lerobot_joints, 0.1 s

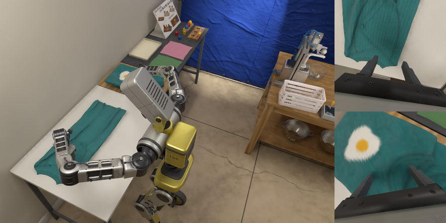R joints 87 63 -117 54 -95 41 -136, 537 -621 71, 38 -34 -86, -66 -75 0, 100. L joints 100 42 -111 85 -84 74 -48, 522 238 145, 7 0 -100, -100 -1 -7, 66. Torso joints 426. Base. Camera -282 736 1385, 26 -63 -73, -91 -42 4
{"right_j1.pos": 87.4, "right_j2.pos": 62.5, "right_j3.pos": -117.3, "right_j4.pos": 54.1, "right_j5.pos": -95.2, "right_j6.pos": 40.7, "right_j7.pos": -136.3, "right_grip.pos": 91, "left_j1.pos": 100.3, "left_j2.pos": 41.7, "left_j3.pos": -110.8, "left_j4.pos": 84.9, "left_j5.pos": -83.5, "left_j6.pos": 74.1, "left_j7.pos": -48.0, "left_grip.pos": 60, "t1.pos": 426.5, "forward.pos": 0.0, "left.pos": 0.0, "turn_left.pos": 0.0}

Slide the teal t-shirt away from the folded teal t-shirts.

{"right_j1.pos": 87.9, "right_j2.pos": 64.2, "right_j3.pos": -117.9, "right_j4.pos": 56.5, "right_j5.pos": -96.7, "right_j6.pos": 41.0, "right_j7.pos": -134.2, "right_grip.pos": 92, "left_j1.pos": 100.4, "left_j2.pos": 41.7, "left_j3.pos": -110.8, "left_j4.pos": 84.9, "left_j5.pos": -83.6, "left_j6.pos": 74.1, "left_j7.pos": -47.9, "left_grip.pos": 60, "t1.pos": 426.3, "forward.pos": 0.1, "left.pos": 0.0, "turn_left.pos": 0.0}
